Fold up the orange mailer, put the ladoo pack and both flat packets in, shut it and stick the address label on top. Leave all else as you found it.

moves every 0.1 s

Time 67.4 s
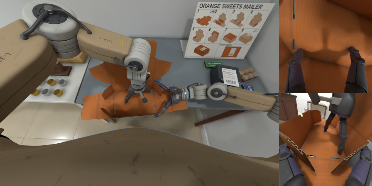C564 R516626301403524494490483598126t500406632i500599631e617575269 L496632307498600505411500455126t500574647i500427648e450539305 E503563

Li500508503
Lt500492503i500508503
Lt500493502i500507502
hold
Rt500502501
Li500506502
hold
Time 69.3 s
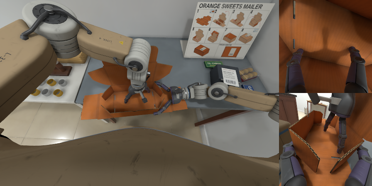C564 R516626301403524495490483598126t500416639i500588636e617575269 L496632307498600505411500455126t500574646i500427647e450539305 E503563

Li500502501
Lt500496502
Ri500487507
Ri500486507
Lt500496501i500501500
hold
L499502497t500497501
L499490496i500501501
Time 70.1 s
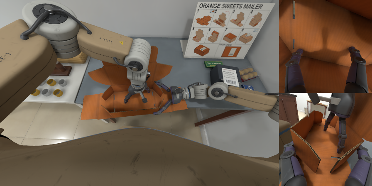C564 R516626301403524494490483598126t500417639i500587637e617575269 L496632307498600505410500455126t500574646i500427647e450539304 E503563

L499483496e501483500
Rt500508504 L498486497t500501500i500499500
R499500498500501500500 L500494499500501500500t500502499
R502500499500503500500 L503498502500503500500t500502499
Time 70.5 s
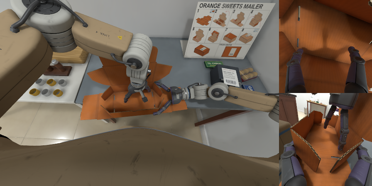C564 R516626301403524495491483598126t500417640i500587637e617575269 L496628306498600505410500457126t500573647i500427647e450534304 E503563

R504500500500505500500 L505499504500504500500e508496498
R506500501500505500500 L506499504500505500500e509494497
R506500501500505500500 L506499503500505500500e508498498
R505500500500506500500 L505499503501505500500
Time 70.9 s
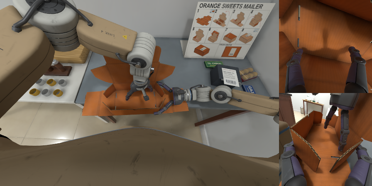C564 R518626302403524501496483598126t500417640i500586638e619575266 L499628308498600505407500462126t500574646i500427647e453532303 E503563

R505500500500506500500 L506499504500505500500
R505500501500506500500 L506499504500505500500
R505500501500505500500 L505499503500504499500
hold
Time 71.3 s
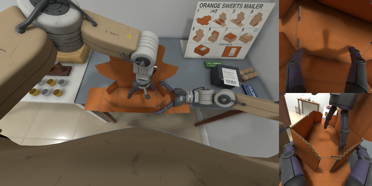C564 R520625302403524508504483598126t500417640i500586638e621575262 L502628310498600505405500469126t500574646i500427647e456532302 E503563

hold
hold
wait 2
L498499499
Rt500510504
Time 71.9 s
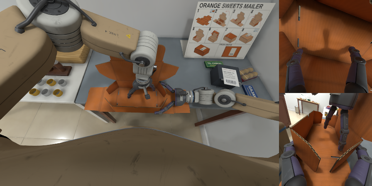C564 R521625302403524508504483598126t500417640i500586638e622575262 L501628310499600505405500469126t500574646i500427647e456532302 E503563

L498499499
hold
hold
L481479493502491496500t500497500i500503500
L464460486503482492500t500488500i500511500
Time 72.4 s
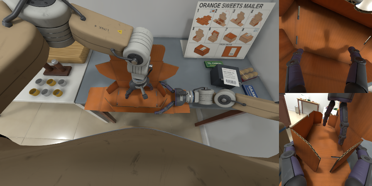C564 R520625302403524508504483598126t500417640i500586638e621575262 L496622308502600507408504461126t500572646i500429647e450530304 E503563

L457456485503479489500t500488500i500511500e434475511
L458462486502479488500t500490499i500510499e435479504
L461471488500479487500t500493499i500510499e436487498
L463478489497479485500t500495500i500510500
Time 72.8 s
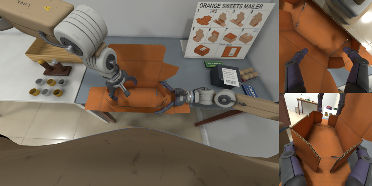C564 R521626302403524508504483598126t500417640i500587637e622575262 L480608303518598512427521436097t500558646i500444647e423522306 E503563

L465483491493480483500t500495500i500512500
L464486492489480480500t500494500i500512498
L465490493487482478500t500493500i500511496
L465493494485483478500t500492500i500506497
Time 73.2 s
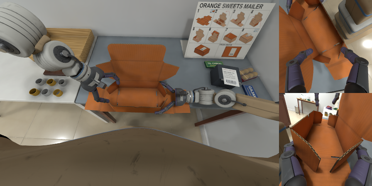C564 R521625302403524508504483598126t500417640i500587637e622575262 L467603300544590506456527415075t500550646i500458644e388528294 E503563

L465498498485483479500t500492499i500502498
L463503501484484479500t500494497
L462509502482485479500t500501501i500506499
L463514502482485479500t500498498i500500499
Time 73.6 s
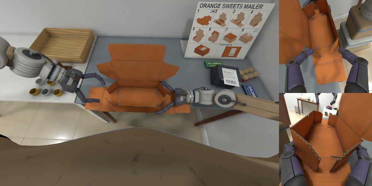C564 R521626303403524508504483598126t500417640i500587637e623575262 L452605300569572499484513402067t500545645i500461643e364538268 E503563

L470519503484487480500t500495500i500505499
L480525504487490480500t500489499i500509499
L495538507492495480500t500499498i500497500
L507546509497498481500e516531525
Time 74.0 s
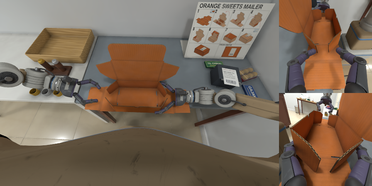C564 R521626303403524508504483598126t500417640i500587637e623575262 L446618303588548498498499400058t500538643i500464642e362546261 E503563

L509531506500499489500i500493501e513523518
Ri500489506 L505510501e505509506
L503500498501500500500t500501500
hold
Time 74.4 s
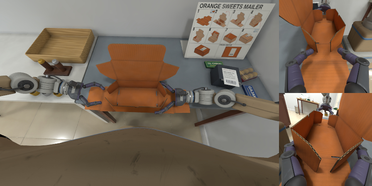C564 R521626302403524508504483598126t500418640i500588637e622575262 L448624304591542498498500400065t500541642i500459643e365552265 E503563

hold
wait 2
L501498500
L502498500
hold
